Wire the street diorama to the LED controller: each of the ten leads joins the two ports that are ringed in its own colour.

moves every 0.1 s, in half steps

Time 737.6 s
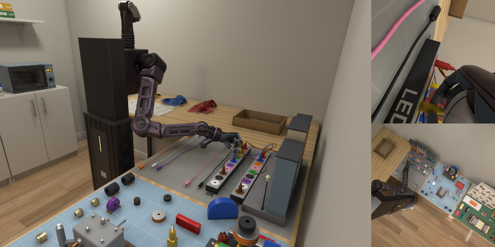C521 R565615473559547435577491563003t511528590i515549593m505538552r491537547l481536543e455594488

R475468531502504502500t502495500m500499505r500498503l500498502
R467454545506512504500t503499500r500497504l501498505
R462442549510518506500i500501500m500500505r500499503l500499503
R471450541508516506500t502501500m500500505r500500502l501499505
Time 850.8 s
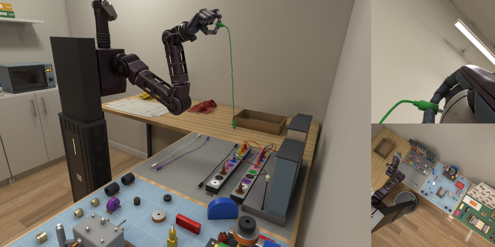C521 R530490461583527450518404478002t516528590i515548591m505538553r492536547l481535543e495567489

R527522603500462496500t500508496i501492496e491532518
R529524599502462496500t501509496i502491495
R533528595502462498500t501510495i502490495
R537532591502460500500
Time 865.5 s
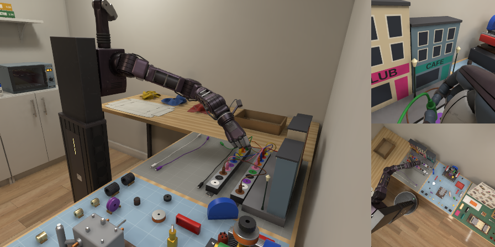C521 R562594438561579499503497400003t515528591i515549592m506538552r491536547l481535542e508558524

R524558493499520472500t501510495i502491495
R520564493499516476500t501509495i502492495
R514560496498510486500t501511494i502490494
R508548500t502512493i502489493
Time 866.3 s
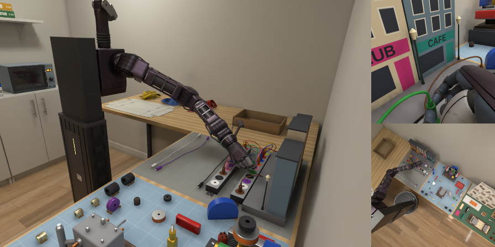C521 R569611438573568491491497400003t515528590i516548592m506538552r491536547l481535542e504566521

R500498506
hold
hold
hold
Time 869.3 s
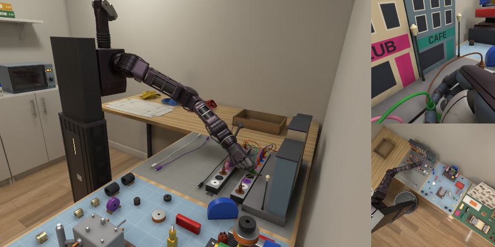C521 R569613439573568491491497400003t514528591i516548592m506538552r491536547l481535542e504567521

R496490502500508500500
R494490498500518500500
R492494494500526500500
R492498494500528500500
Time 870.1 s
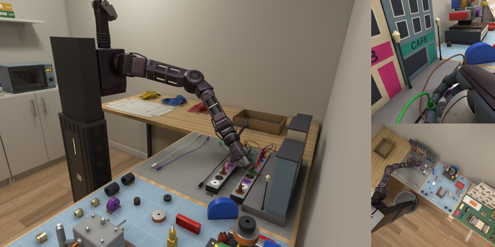C521 R567612436568568474467497406003t515528591i516548592m506538552r491536547l481535542e510547515

Rt500507497
Rt500507497
R496502500
R496506500
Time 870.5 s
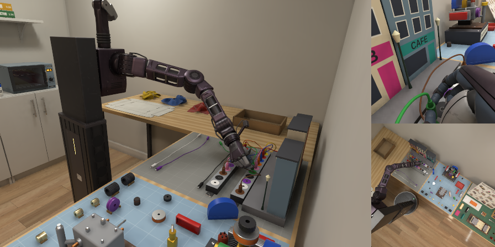C521 R567612436568568474467497406003t514528591i516548592m506538552r491536547l481535542e510547515

R498506502
R498504504
R500502506
R502500508
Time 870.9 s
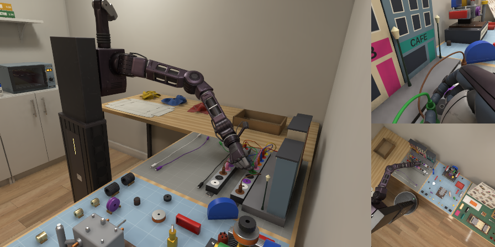C521 R568613437568568474467497406003t514528591i516548592m506538552r491536547l481535542e510548515

R502498508500498498500
R502498508500496500500
R502498510500496500500
R502498510500496500500
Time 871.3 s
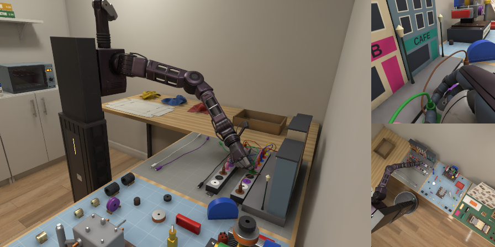C521 R569613438569568475469497405003t514528591i516548592m506538552r491536547l481535542e510548516

R502498508500492500500
R502498508500490498500
R498498502500490498500
R496498500500488500500
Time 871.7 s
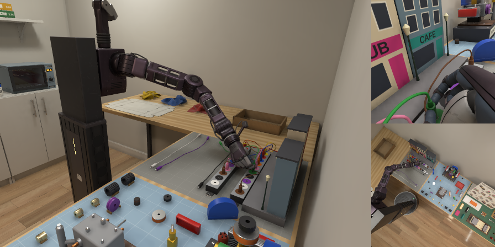C521 R569613440571568480475497403003t514528591i516548592m506538552r491536547l481535542e509554520

R494496496498486500500
R492496494498486500500e476562507
Rt501508497i501492496e484540499
Rt501509496i501491495
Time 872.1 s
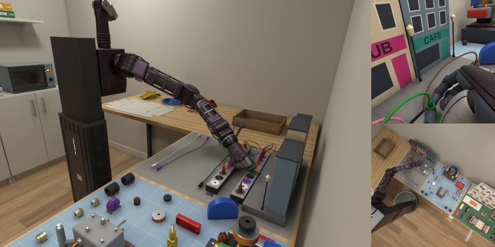C521 R569613439572568485483496401003t514528591i516548592m506538552r491536547l481535542e505565522

Rt501507497i500493496
hold
hold
hold
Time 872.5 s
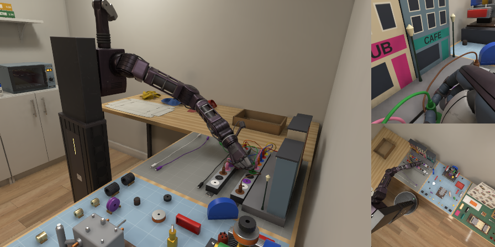C521 R569613439572568485483496401003t514528591i515548592m506538552r491536547l481535542e505565522

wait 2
R498500500t501508496i502492496
hold
R498502502
R498502504
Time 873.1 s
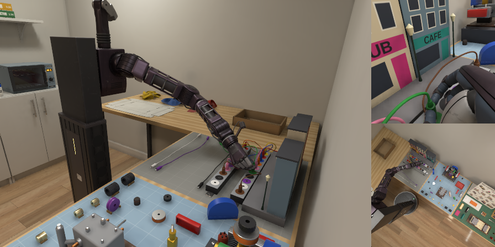C521 R569613439572568485483496401003t514528591i516548592m506538552r491536547l481535542e505565522

R498502502
R498502500
R498504500t501509496i500491495
Rt501510495i501490494
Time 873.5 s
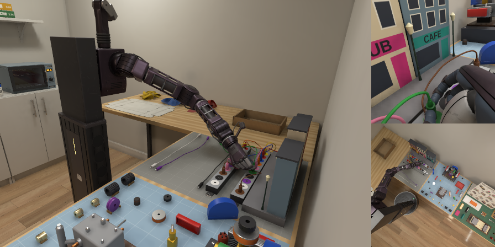C521 R569614439572568485483496401003t515528591i516548592m506538552r491536547l481535542e505565522

Rt501512494i501489493
Rt501513493i502487492
Rt502514493i499487492
Rt503515492
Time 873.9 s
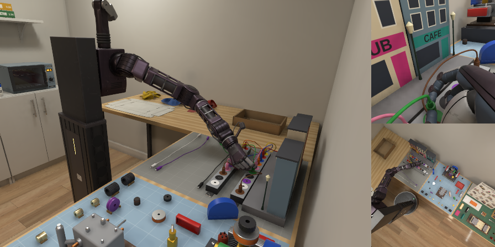C521 R569614439572568485483496401001t513529590i520547592m506538552r491536547l481535542e505565522

Ri500485490
Rt503516492i503484489
hold
hold
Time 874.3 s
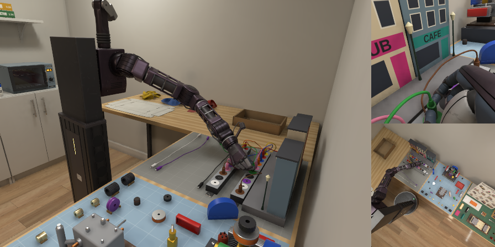C521 R569614439572568485483496401002t514529590i516548593m506538552r491536547l481535542e505565521

Rt502514492i503485490
R498498502t502514493i503486491
R498498504t502513493
Rt502512494i503487492
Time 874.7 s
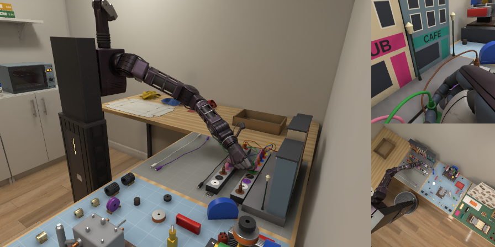C521 R569614439572568485483496401002t514529591i515548593m506538552r491536547l481535542e505565522

R500498504i503488492
hold
hold
Rt501512494
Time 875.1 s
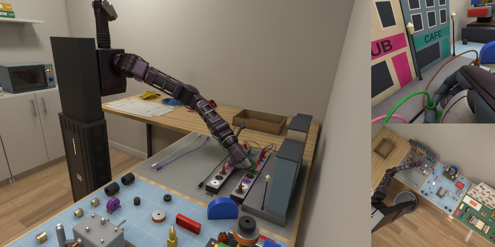C521 R569614439572568485483496401002t515529591i515548593m506538552r491536547l481535542e505565522

hold
hold
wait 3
R500500500
hold
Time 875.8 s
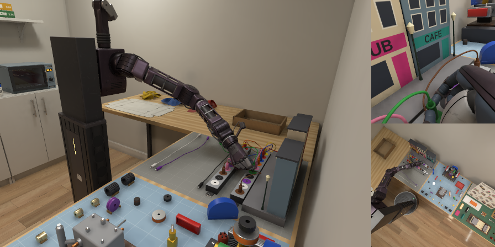C521 R569614439572568485483496401002t515529591i515548593m506538552r491536547l481535542e505565522

R498500500
Rt501508496i502491495
Rt501510495i502490494
R498502500t501511495i502489494
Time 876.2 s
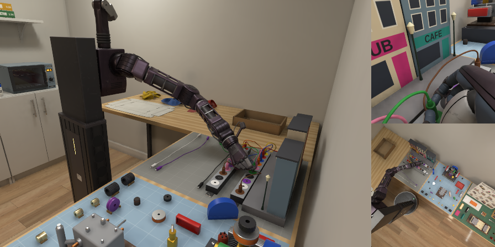C521 R569614439572568485483496401002t515529591i515548593m506538552r491536547l481535542e505565521

Rt500507497i501492496
R498500502t500509496i502491495
Ri502490494
Rt501512494i503488493
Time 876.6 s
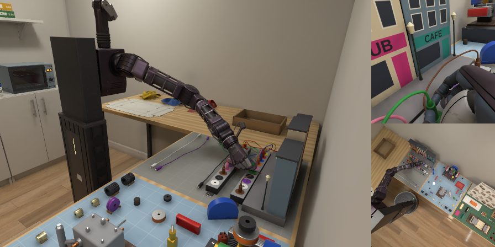C521 R569614439572568485483496401002t515529591i515548593m506538552r491536547l481535542e505565521

Rt501514493i503486492
R498498500i503486491
hold
Rt501512494i503488493
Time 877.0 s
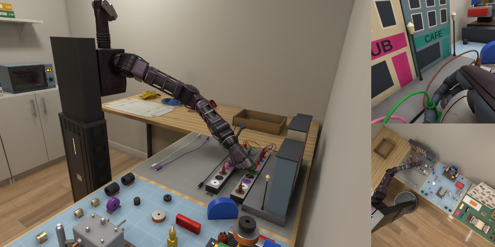C521 R569614439572568485483496401002t515529591i515548593m506538552r491536547l481535542e505564521

Rt500508496i501491495
R498498500t500507497i501493496
hold
hold
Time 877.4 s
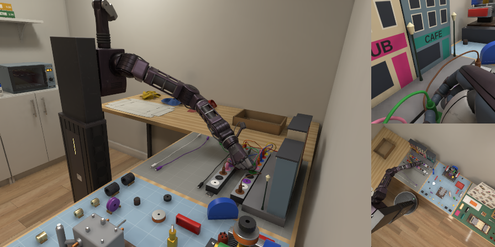C521 R569614438572568485483496401002t515529591i515548593m506538552r491536547l481535542e505564521

R498498500
R500498500
R500500500
hold
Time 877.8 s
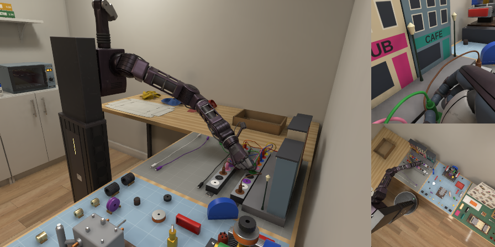C521 R570614438572568485483496401002t515529591i515548593m506538552r491536547l481535542e506564521

R498502500
R498502502
R496504502t501508496i502492495
R496504504t501509496i502491495
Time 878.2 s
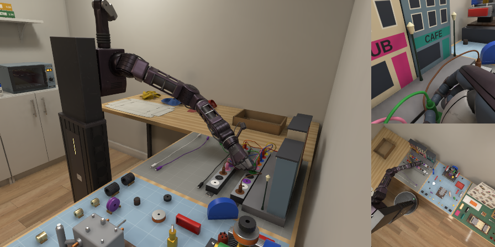C521 R570614438572568485483496401002t515529591i515548592m506538552r491536547l481535542e505564520

Rt501511495i502490494
Rt501512494i502489493
R498502502t501513493i502487492
R498502502502498500500t501514493i503486492
